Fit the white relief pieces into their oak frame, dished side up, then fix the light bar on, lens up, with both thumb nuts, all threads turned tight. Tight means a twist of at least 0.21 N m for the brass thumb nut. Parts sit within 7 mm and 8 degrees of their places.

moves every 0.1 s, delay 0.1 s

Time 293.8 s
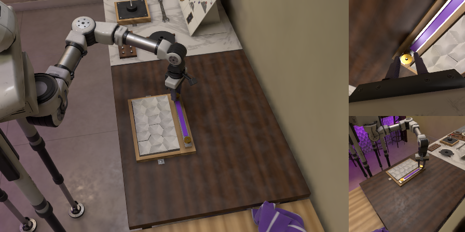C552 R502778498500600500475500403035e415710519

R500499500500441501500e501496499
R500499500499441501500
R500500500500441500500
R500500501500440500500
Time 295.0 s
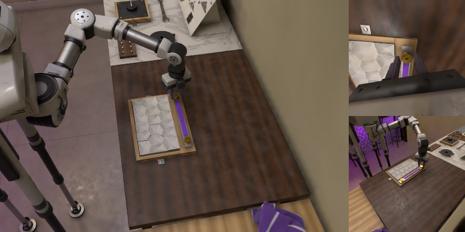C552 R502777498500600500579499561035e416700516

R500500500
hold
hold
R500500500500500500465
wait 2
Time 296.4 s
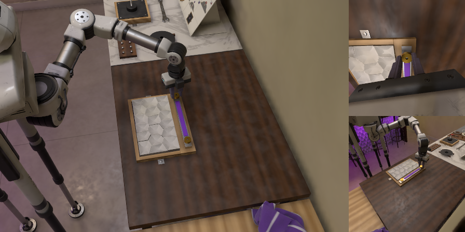C552 R502777498500600500598500519025e415703517

R500500500500559499500
R500500500500559498500
R500500500500560498500
R500500500500560498500
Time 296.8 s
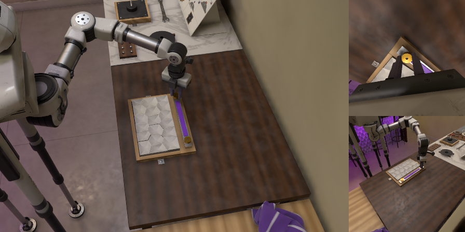C552 R502778498500600500579500439025e415706518

R500500500499559499500
R500500500499559499500
R500500500499560499500
R500500500500560499500
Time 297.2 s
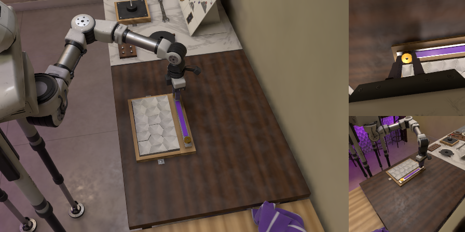C552 R502778498500600500507500400025e415709519

R500500500500559499500
R500500500499559499500
R500500500500560499500
R500500500500560499500
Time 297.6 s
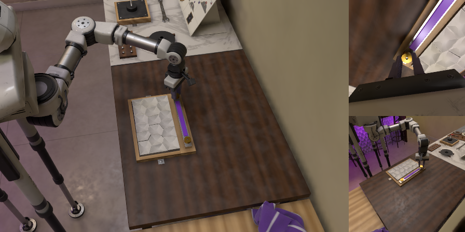C552 R502778498500600499430500429025e414712519

R500500500500560500500
R500500500500559499500
R500500500500559499500
R500500500500560499500
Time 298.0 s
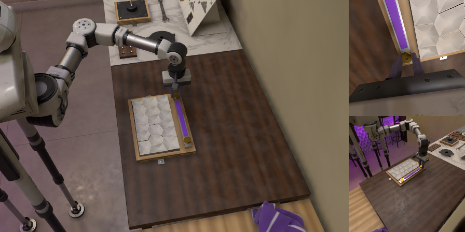C552 R502778498499600500400500505025e415714519

R500500500500560499500
R500500500500559499500
R500500500500559499500
R500500500500560499500
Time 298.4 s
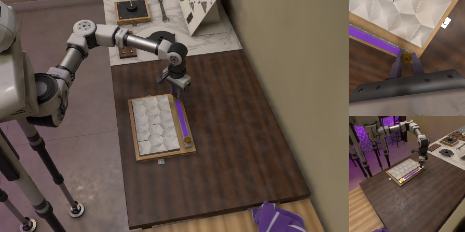C552 R502778498499600500437499578025e415715519

R500500500500560499500
R500500500499547499500
R500500500499524499500
R500500500500507500500
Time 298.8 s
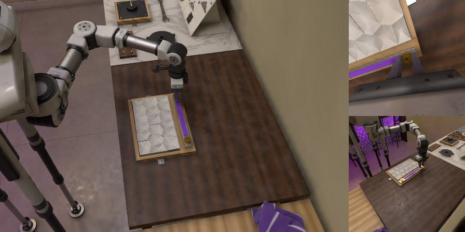C552 R502778498500600501505499600025e415717519

hold
R500500500500500500500
R500500500500500500510
hold
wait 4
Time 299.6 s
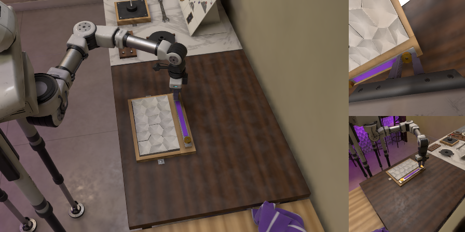C552 R502778498500600501508499600025e415716519

hold
hold
R500500500500487500500e501504500
R500500500500465500500
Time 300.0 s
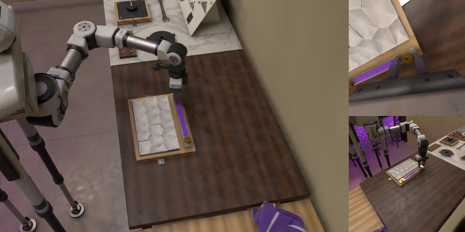C552 R502778498500600501506499600035e415717519

R500500500500448500500
R500500500500441501500
R500500500500440501500
R500500500500441501500
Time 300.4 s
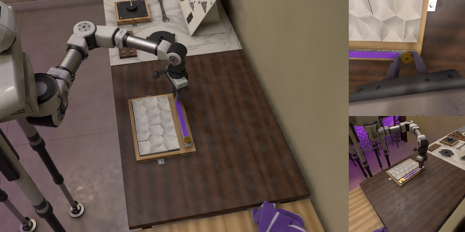C552 R502778498499600500438499579035e415716519

R500500500500441500500
R500500500500440500500
R500500500500440500500
R500500500499441501500
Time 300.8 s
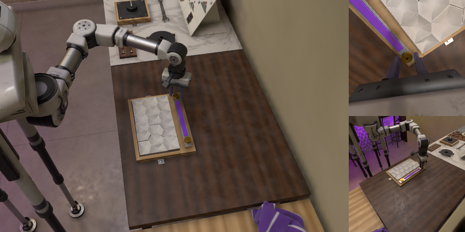C552 R502778498499600500400499506035e415714519

R500500500499441501500e499498500
R500500500500441500500
R500500500501440500500
R500500500500440501500
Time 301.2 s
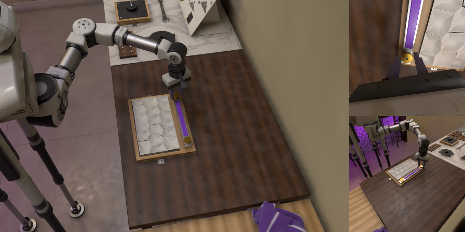C552 R502778498500600499429500430035e415712519

R500500500500441501500
R500500500500441501500
R500500500500441500500e498496500
R500500500500440500500
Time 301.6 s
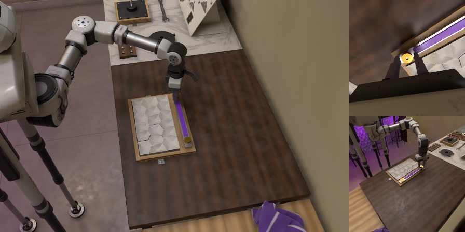C552 R502778498500600499506499400035e415709519

R500500500500440500500
R500500500500441501500
R500500500500441501500
R500500500500441501500
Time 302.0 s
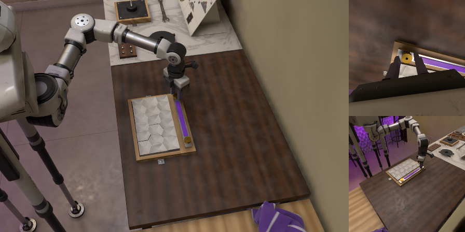C552 R502778498501600500579500438035e415706518

R500500500500440501500
R500500500500440501500
R500500500500441500500e501493498
R500500500500441500500
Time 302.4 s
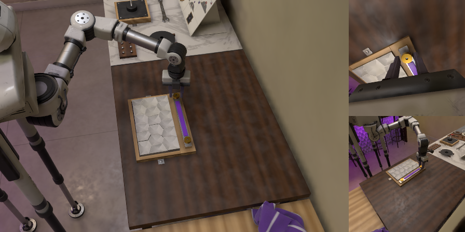C552 R502778498500600500598500518035e416702517

R499500500500453501500
R500500500500475501500
R500500500500493500500
hold
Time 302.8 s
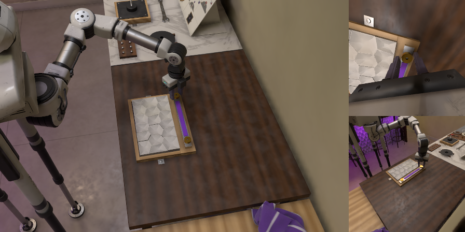C552 R502778498500600501575500566035e416700516

hold
R500500500500500500465
hold
hold
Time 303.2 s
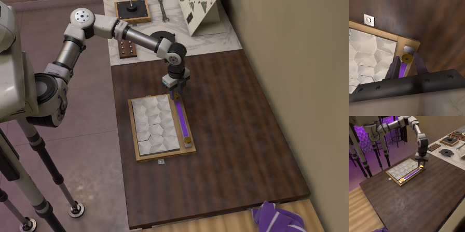C552 R502778498500600501575499566033e416700516

hold
hold
hold
R500500500500513500500
R500500500500536500500
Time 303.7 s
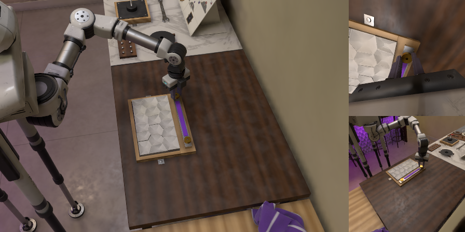C552 R502778498500600501576499565025e416700517

R500500500500553499500
R500500500500558499500
R500500500500559499500
R500500500500560499500
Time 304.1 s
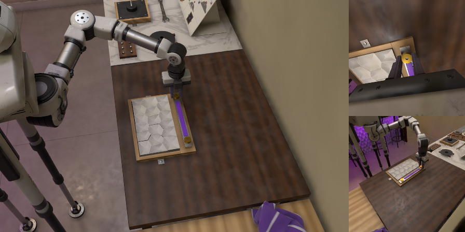C552 R502778498500600500600500498025e415704518

R500500500500560499500
R500500500500560499500
R500500500499559498500
R500500500499559499500
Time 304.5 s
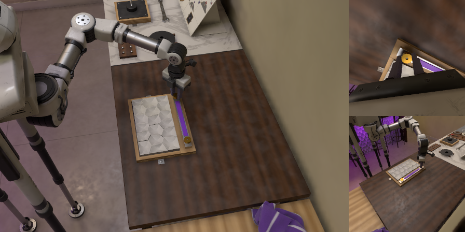C552 R502778498500600501564500423025e415707518

R500500500499560499500
R500500500499560499500
R500500500499560499500
R500500500500559499500
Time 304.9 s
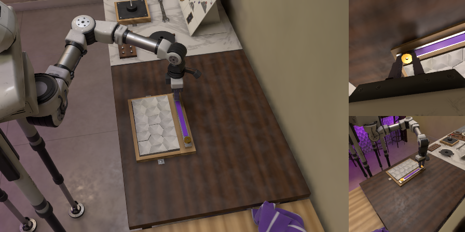C552 R502778498500600500485500401025e415710519

R500500500500559499500
R500500500500560499500
R500500500500560499500
R500500500500560499500
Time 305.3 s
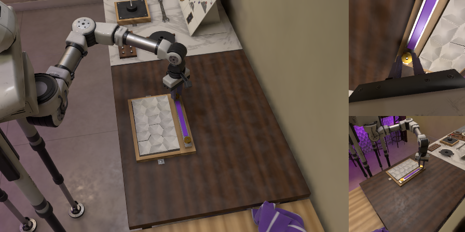C552 R502778498500600500416500446025e415713519

R500500500500559499500e499507501
R500500501500559499500
R500500501500560499500
R500500501500560499500
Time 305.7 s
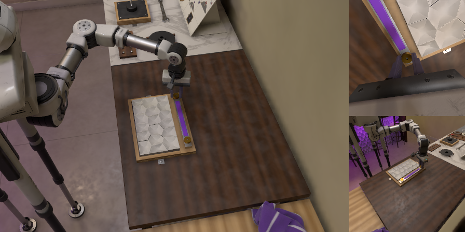C552 R502778498499600500404499527025e415715519

R500500501500560499500
R500500500500559499500
R500500500500559498500
R501500501499560499500
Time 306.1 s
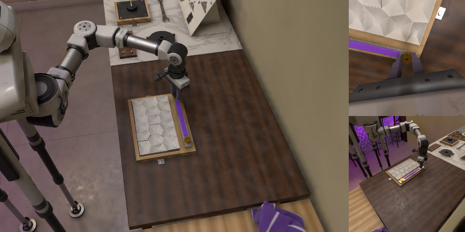C552 R502778498499600501456499590025e415716519

R500500501500547499500
R500500501500524499500
R501500500500507499500
R501500500500501500500
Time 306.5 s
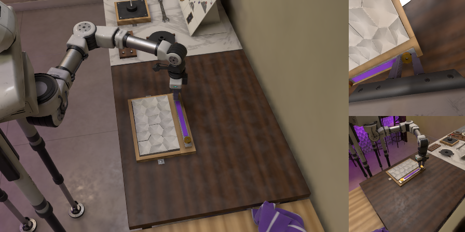C552 R502778498500600501508499600025e415717520

hold
hold
R500500500500500500510
hold
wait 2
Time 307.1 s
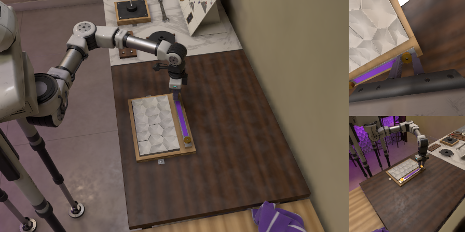C552 R502778498500600501509499600033e415717520

hold
R500500500
R500500500500487500500
R500500500500464500500
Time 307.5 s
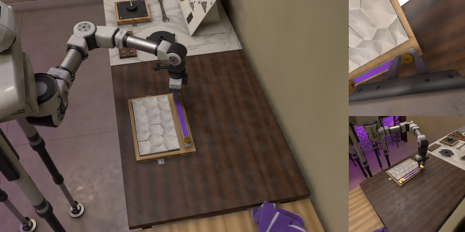C552 R502778498500600501503499600035e415717520

R500500500500447501500e500500500
R500500500500442501500
R500500500500441501500
R500499500500440500500
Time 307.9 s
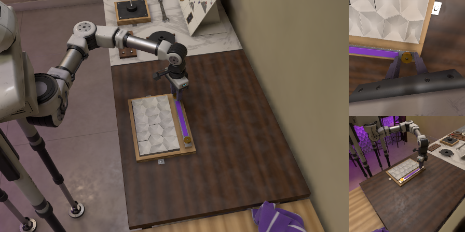C552 R502778498499600500431499573035e415716519

R500499500500440500500
R500500500500441500500
R500501500500441501500
R500501500499441501500
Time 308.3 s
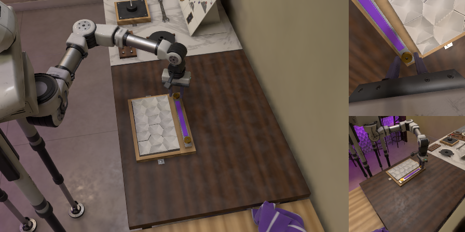C552 R502778498499600500400499497035e415714519

R500500500500440500500e499498500
R500499500500440500500
R500499499500441500500
R500500500500441501500
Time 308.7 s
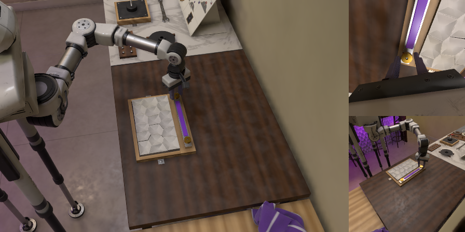C552 R502778498500600500436500423035e414712519

R500501500500441501500
R500500500500440501500
R500500500500440500500
R500500500500441500500e498496500
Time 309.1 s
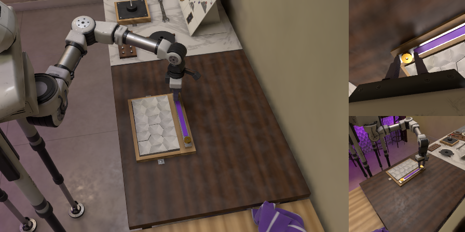C552 R502778498500600500516500401035e415709519

R500500500500441500500
R500500500500441501500
R500500500500440501500
R500500500500440501500
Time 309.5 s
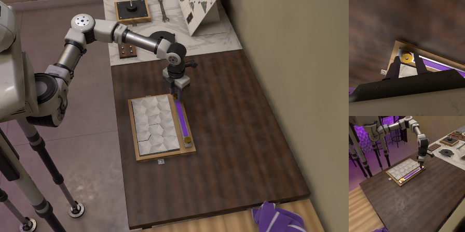C552 R502778498500600500584500446035e415707518

R500500500500441500500
R500500500500441500500
R499500500500441501500
R500500499500440501500e502494498
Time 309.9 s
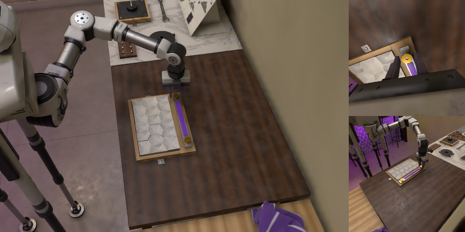C552 R502778498501600501596499527035e415702517

R500500500500453501500
R500500500500476500500
R500500501500493500500
R499500500
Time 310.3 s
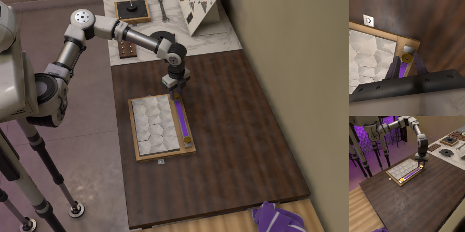C552 R502778498500600501576499565035e416701517

hold
R500500500500500500465
hold
hold
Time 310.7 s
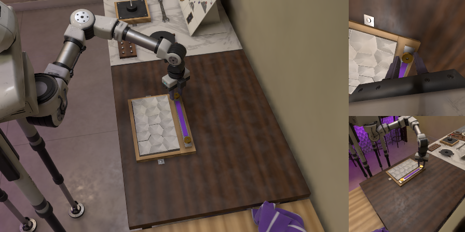C552 R502778498500600501576499565032e416701517

hold
hold
hold
R500500500500513500500
R500500500500536500500
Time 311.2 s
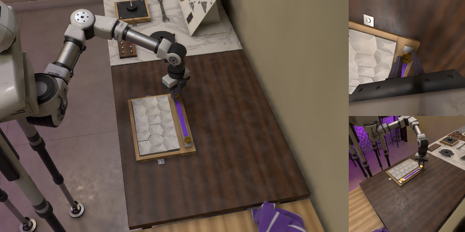C552 R502778498500600501577499564025e416702517

R500500500500553499500
R500500499500558499500
R500500499500559499500
R499500499500560499500
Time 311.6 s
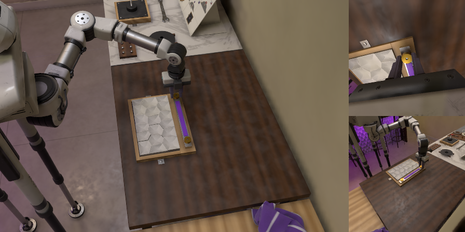C552 R502778498500600501600500497025e415705518

R499500499500560499500
R499500499499560499500
R499500499499559499500
R499500499499559499500
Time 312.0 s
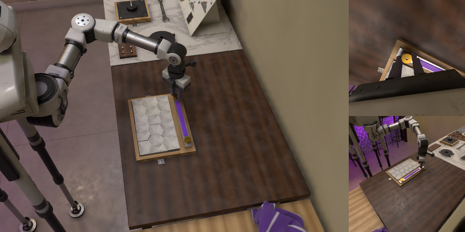C552 R502778498500600500564500423025e415708518

R499500499499560499500
R499500499499560499500
R499500500500560499500
R499500500500559500500
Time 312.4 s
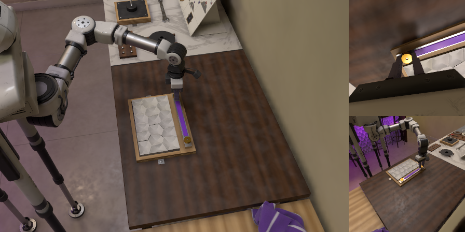C552 R502778498501600500485500401025e414711519

R499500500500559500500
R499500500500560500500
R499500500500560500500
R499500500500559499500
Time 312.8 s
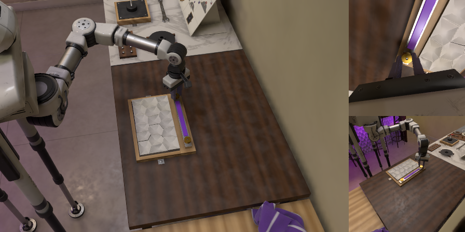C552 R502778498500600500416500446025e415713519

R499500500500559499500
R499500500500560499500
R499500500500560499500
R499500500500560499500
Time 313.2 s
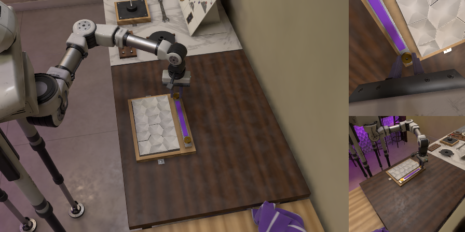C552 R502778498499600500404500527025e415715519

R499500500500559499500
R499500500500559499500
R500500500500560499500
R500500500500560499500
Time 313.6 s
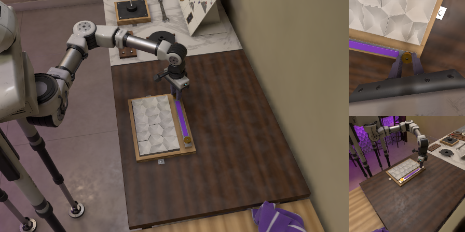C552 R502778498500600500456499590025e415716519

R500500500500547500500
R500500500500524500500
R500499500500507500500
hold
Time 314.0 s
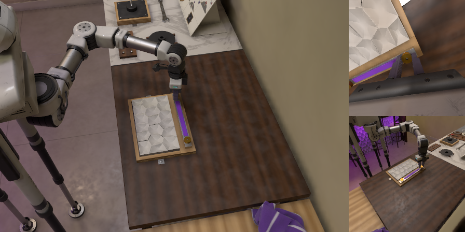C552 R502778498500600501508499600025e415717520

hold
R500499500500500500510
hold
hold
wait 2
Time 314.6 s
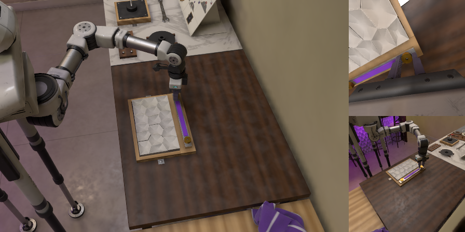C552 R502778498500600501509499600035e415717520

hold
R500501500500487500500e500503500
R500501500500464500500
R499500500500447500500
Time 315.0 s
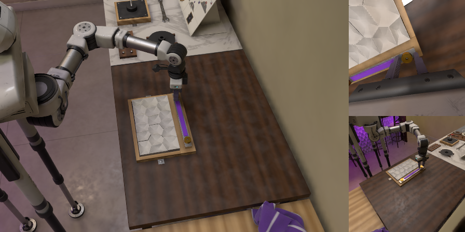C552 R502778498500600501487499599035e415717519

R499499500500441501500
R500500500500440501500
R501500500500440501500e501500500
R500500500500440500500
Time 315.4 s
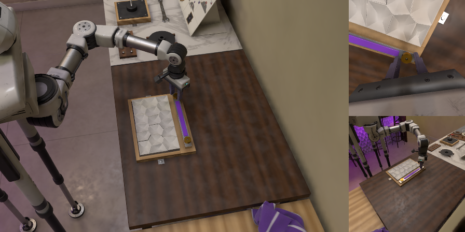C552 R502778498499600500417499556035e415716519

R500500500500440500500
R500501500500439500500
R500500500499439500500
R500500500499440501500
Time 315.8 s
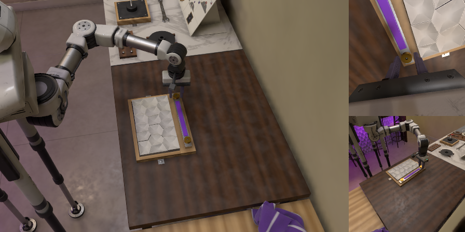C552 R502778498500600500404500473035e414715519

R500500500500440501500
R500500499500440501500
R500500500500440500500
R500500500500440500500
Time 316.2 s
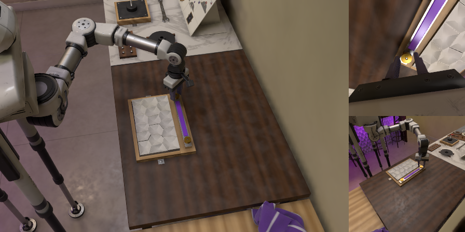C552 R502778498500600499457499410035e414712519

R500500500500440501500
R500500500500440501500e501495499
R500500500500440501500
R500500500500440500500
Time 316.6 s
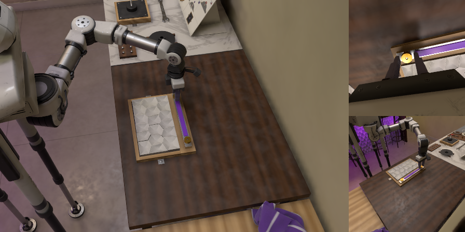C552 R502778498500600500540500408035e414710519

R500500500500439500500
R500500500500439501500
R500500500500440501500e500494499
R500500500500453501500
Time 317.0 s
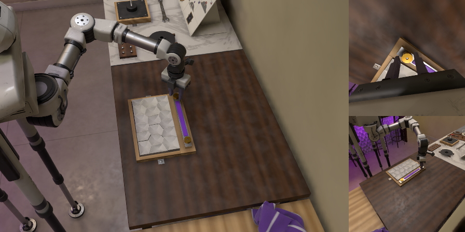C552 R502778498501600500595499470035e415706518

R500500500500475500500
hold
hold
hold
